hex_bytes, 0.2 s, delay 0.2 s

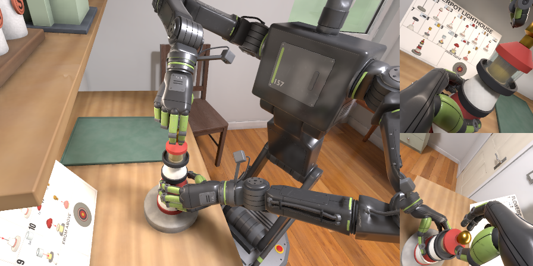R -11 328 436, -1 100 0, -6 0 -100, 36, tips 15 21 124, 24 72 125, 6 73 126, -10 40 66, -22 39 60. L -10 489 435, -59 37 71, 77 0 64, 60, tips 16 -10 125, 21 -83 125, 4 -87 125, -12 -93 121, -27 -83 109. Base. Camera 625, 7 59 80, 99 -12 0

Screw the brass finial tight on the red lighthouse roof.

8048028007F9807822C078018108008007E18018007DA80180080080080080080080080080080080080087B800800800800800800800800800800800800800800800800800800
